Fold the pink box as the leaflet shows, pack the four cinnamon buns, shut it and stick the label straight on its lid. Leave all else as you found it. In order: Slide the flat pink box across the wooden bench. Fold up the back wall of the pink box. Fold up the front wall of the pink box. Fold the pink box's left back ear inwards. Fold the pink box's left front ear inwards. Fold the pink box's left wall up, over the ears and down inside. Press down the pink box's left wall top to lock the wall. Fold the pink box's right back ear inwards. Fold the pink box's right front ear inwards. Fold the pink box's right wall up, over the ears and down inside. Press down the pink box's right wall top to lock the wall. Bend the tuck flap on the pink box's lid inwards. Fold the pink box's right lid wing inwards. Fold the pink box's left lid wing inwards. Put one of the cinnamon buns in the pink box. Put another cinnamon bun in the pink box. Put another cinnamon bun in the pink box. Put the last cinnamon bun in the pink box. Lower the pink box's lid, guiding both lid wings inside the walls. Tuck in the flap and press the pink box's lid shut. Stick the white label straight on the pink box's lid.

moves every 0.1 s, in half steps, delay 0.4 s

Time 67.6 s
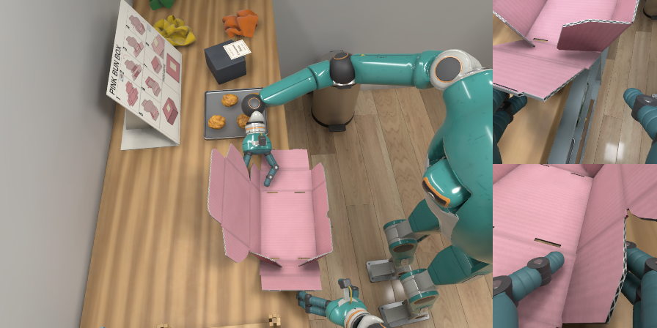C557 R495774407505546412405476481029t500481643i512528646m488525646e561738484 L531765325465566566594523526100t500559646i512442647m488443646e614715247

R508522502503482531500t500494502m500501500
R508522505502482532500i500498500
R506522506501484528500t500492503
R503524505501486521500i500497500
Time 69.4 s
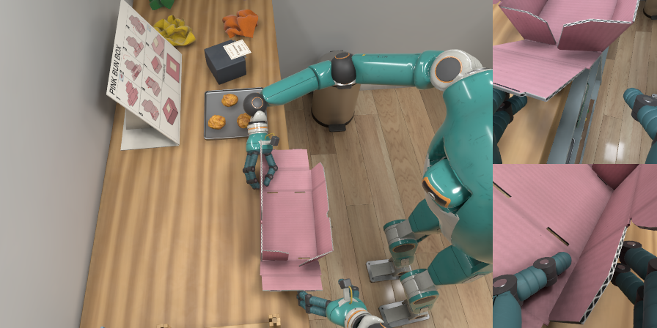C557 R497774406507551414427444461025t500488641i512534647m488527647e562739485 L531764325465566566594523526100t500559646i512442647m488443646e614715247

R500528500504502495500
R498528501505506492500
R496528500503506491500
R496528500505506492500
R497528499504504495500
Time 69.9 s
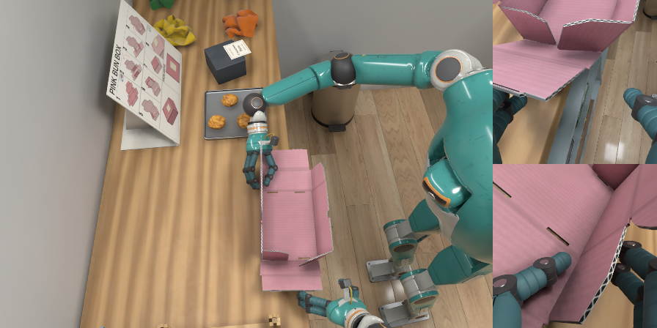C557 R497774406507551414427445461025t500488641i512534647m488527647e562739484 L531765325465566566594523526100t500559646i512442647m488443646e614715247

R498528501
hold
hold
L502494511496496505500
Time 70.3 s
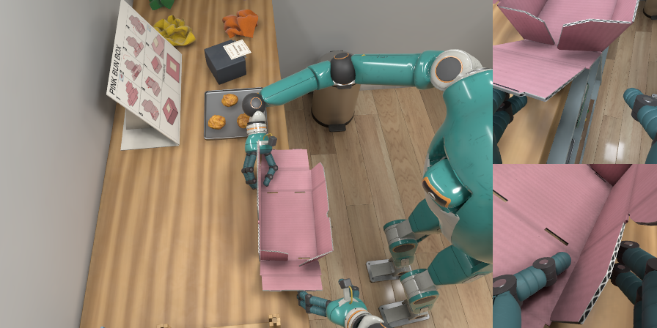C557 R497774406507552415422450463025t500487641i512532647m488527647e561739484 L531765325465566566594523526100t500559646i512442647m488443646e614715247

L507486522492492510500
L512480533486490516500
L516476542484486520500
L515476552483484518500e484510505
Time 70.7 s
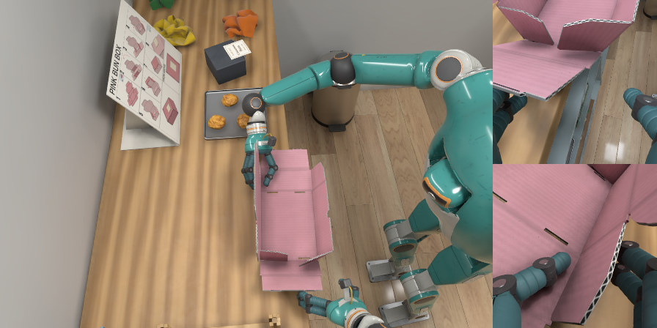C557 R497774406507552415421451463025t500487641i512532647m488527647e561738484 L531764325464566566593524527100t500559646i512442647m488443646e614715247

L506478558482480516500
L493482559482478512500
L480482558484478508500
R498526501 L472490545486484504500i500501500
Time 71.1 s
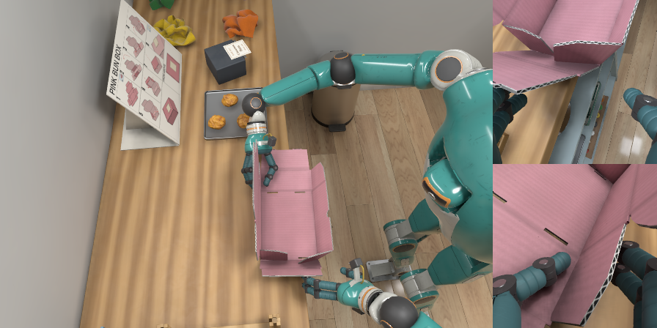C557 R497774406507552415421451463025t500487641i512532647m488527647e561738484 L534760333451567555587538531100t500559646i512442647m488443646e614710247

L464496526491490501500
L461500513494496499500
L462500511495502496500
L469500515487508494500
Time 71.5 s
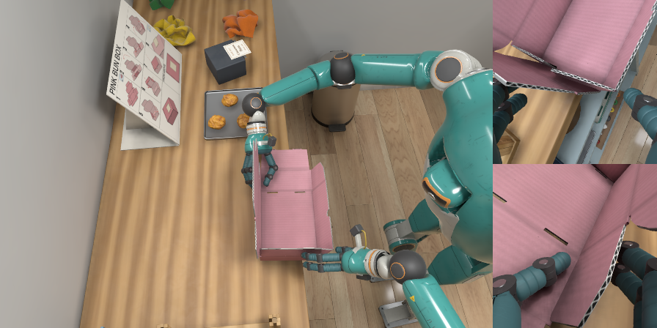C557 R497774406507552415421451463025t500487641i512531647m488527647e561739484 L533756345438568539578549539100t500559646i512442647m488443646e602720253

L481500522480512494500t500499500
L487502528475514490500
L487502528474514486500t500498500
L489506526475512483500
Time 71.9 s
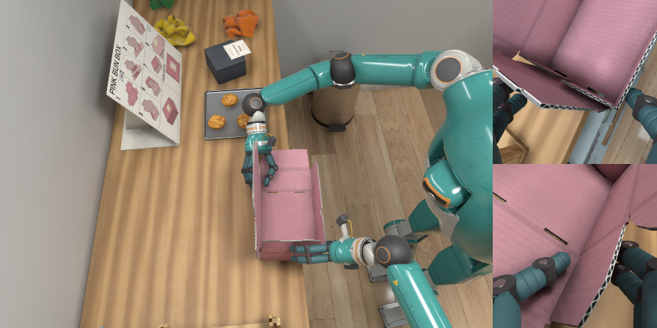C557 R496774406507552415421451463025t500487641i512531647m488527647e561739484 L526755348438571534578550537101t500560646i512442647m488443646e592723259

L487508525474512481500
L487510525473512477500
L487512525475512476500e453472559
L490514525476516477500t500498500i500501500
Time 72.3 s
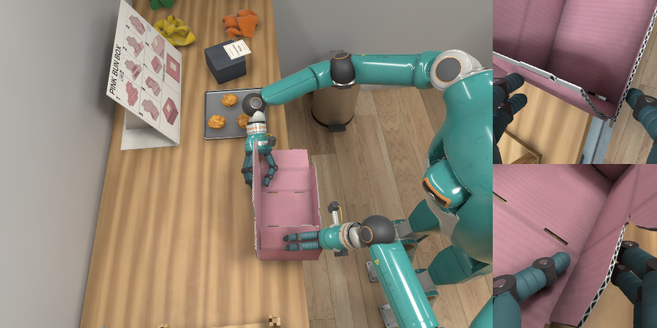C557 R496774406507552415421451463025t500487641i512531647m488527647e561739484 L524755353447581525585549520101t500560645i512442647m488443646e582719267

L492512524475522480500
L494514520478524481500i500502500
L493514519479522483500t500497500
L493518514480514480500t500498501i500503501
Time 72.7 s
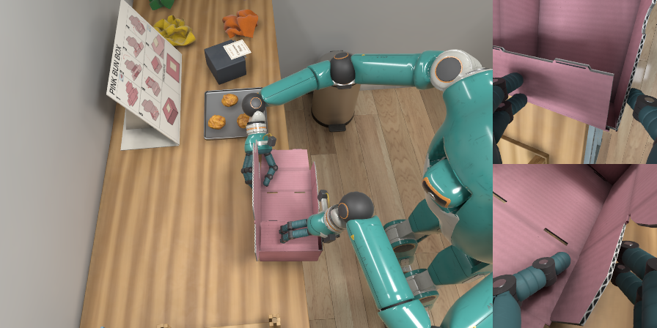C557 R496774406507552415421451463025t500487641i512531647m488527647e561738484 L522757357462592512592538504101t500560645i512441646m488443646e571714279

L492522510481506479500t500498501
L492526503483500480500i500503501
L493528497484494482500i500500501
L494526494486492485500i500499500m500501501
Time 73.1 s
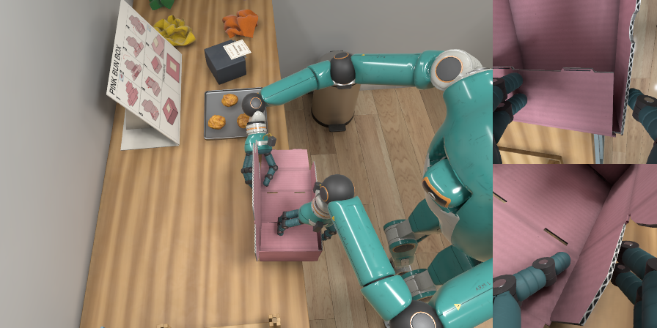C557 R496774406507552415421451463025t500487641i512531647m488527647e561738484 L522759361475597502596525484100t500559645i512441646m488443646e565710290

L496520493489494490500
L497514495494496494500t500501500
hold
Lm500503501
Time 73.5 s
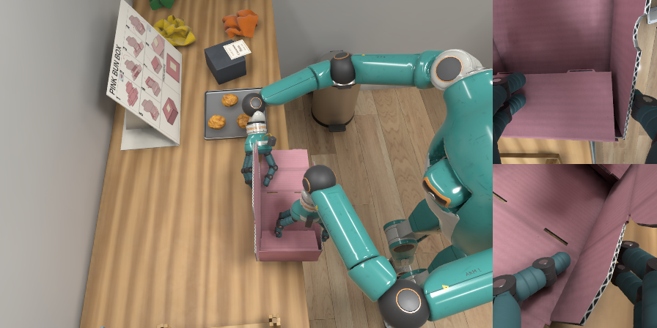C557 R496774406507552415421451463025t500487641i512531647m488527647e561738484 L521763362488599489598510483099t500558646i512443647m488441646e561710300

hold
hold
L503504493502506496500
L514504489503516491500m500504501
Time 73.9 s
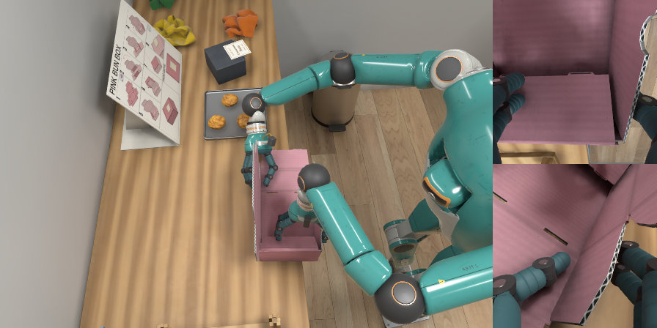C557 R496774406507552415421451463025t500487641i512531647m488527647e561738484 L521765361491598485599506485100t500559646i512442647m488440646e560710303

L524500482505528485500
L532498477507540481500
L523500473506548484500m500505501
L506500472507552488500
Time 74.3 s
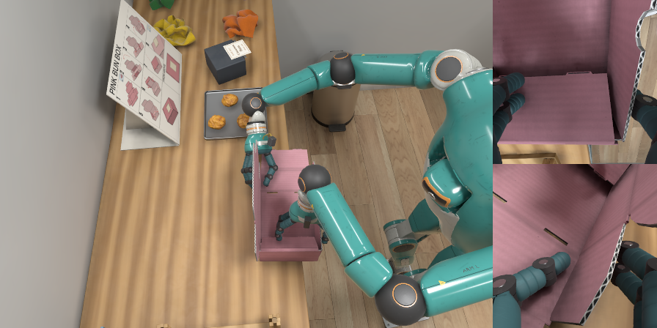C557 R496774406507552415421451463025t500487641i512531647m488527647e561738484 L522765361492599485598506483101t500559646i512442647m488440647e560710302

L493502474506552491500m500505500
L491502475506552494500m500503500e508492476
L488502482504548495500m500501500
L485502488502542496500t500490501i500507501m500507501
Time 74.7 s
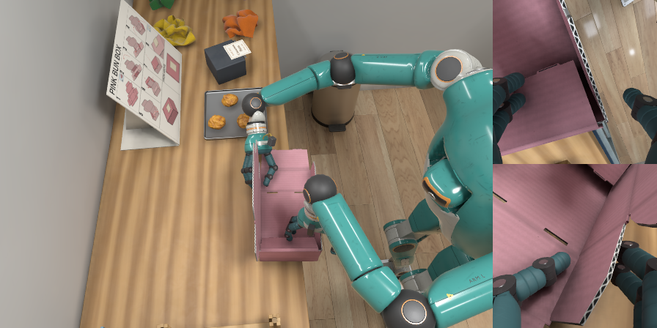C557 R496774406507552415421451463025t500487641i512531647m488527647e561738484 L528764356499600491587497451100t500559646i512442647m488441647e562711295

L484502494503536498500t500480500i500515501m500515501
L484504498503532498500t500468498i500524500m500524501
L484504498503532498500t500475497i500520499m500522500
L484504498502532499500t500483497i500515499m500519499
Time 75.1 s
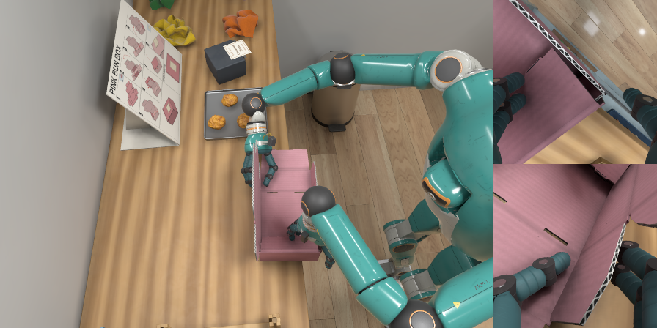C557 R496774406507552415421451463025t500487641i512531647m488527647e561739484 L526764351500600495563496423099t500559646i512442647m488442647e564710290

L484504498502530499500t500500499i500502499m500508499
L484504498501530497500t500513502i500496500m500503499
L483504499502532499500t500516502i500491500m500498499
L483504499502532499500t500508501i500498500m500502499
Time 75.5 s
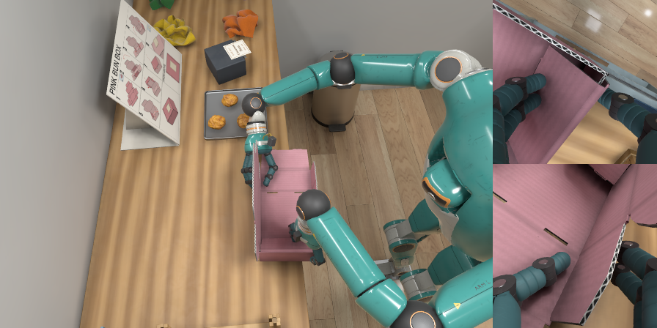C557 R496774406507552415421451463025t500487641i512531647m488527647e561739484 L524764351500600498542498409048t500528644i512465647m488459648e564710289

L483504499502530499500i500499500m500502500
L484504501502530499500i500501500m500501500
L487508506502524503500t500495500i500505500m500499500
L492512513501516509500t500494500i500506500
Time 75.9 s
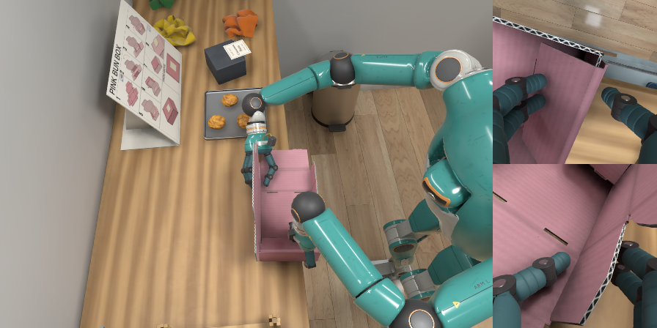C557 R496774406507552415421451463025t500487641i512531647m488527647e561739484 L521764351500600499519499402059t500538646i512463647m488461646e564710290

L497516514499508510500t500492500i500501500m500500501
L498520511499504510500t500496499i500503499m500505500
L499522506500500507500
L497522499t500496499i500506499m500508499
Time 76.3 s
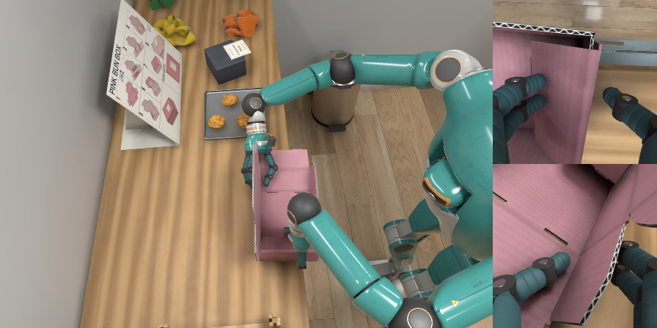C557 R496774406507552415421451463025t500487641i512531647m488527647e561739484 L518765351498600500499500400056t500536646i512465647m488462646e564710291

L497520495i500505500e502502496
L497518495m500505500
L497512492t500497500i500504501m500504500
L496510491502500499500t500497500i500504500
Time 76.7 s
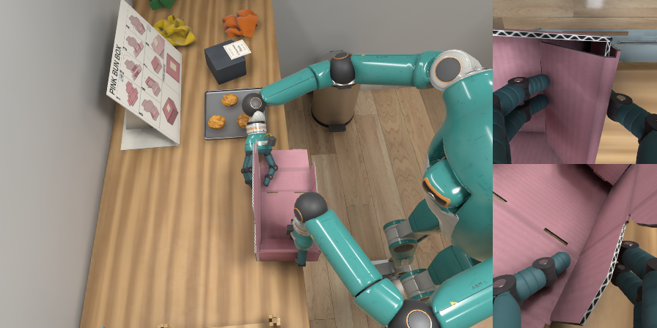C557 R496774406507552415421451463025t500487641i512531647m488527647e561739484 L518768353492600500497500400047t500531645i512468646m488466646e564712291

L496506491504500500500t500497500i500505500m500503500
L498504489509500499500t500497500i500505500m500504500
L496502491510500501500t500497500i500505500
Li500506499m500504499
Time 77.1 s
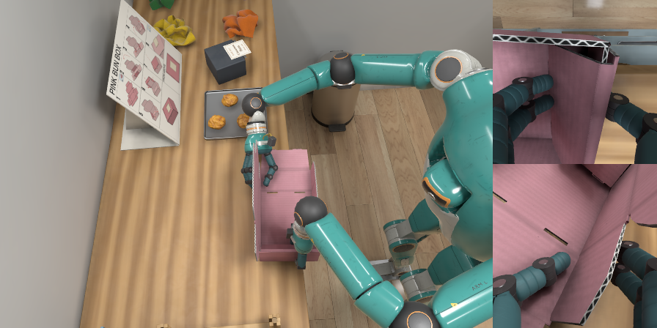C557 R496774406507552415421451463025t500487641i512531647m488527647e561739484 L518771352492600501497500400038t500527645i512471646m488471646e565713290

L496500498t500497499i500507499m500505499
Lt500496499i500507499m500506499
L497502499t500495499i500508498m500506499
L498498497507500500500t500495499i500508498m500506499
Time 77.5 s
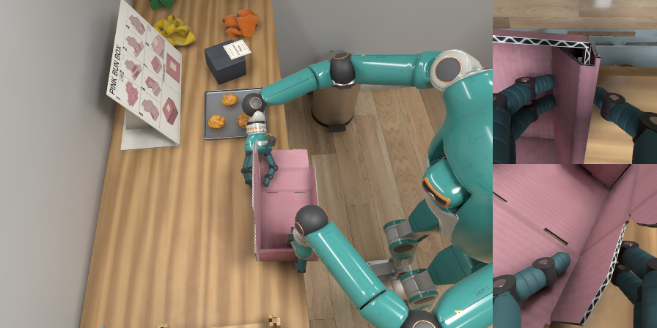C557 R496774406507552415421451463025t500487641i512531647m488527647e561739484 L518772351492599507497506400033t500523645i512473647m488473646e567714286

L497494492514502500500t500495499i500508498m500507499
L496496493512502500500t500494499i500508499
Lt500494498i500509498m500507498
L497500499502500499500t500494498i500511497m500509498
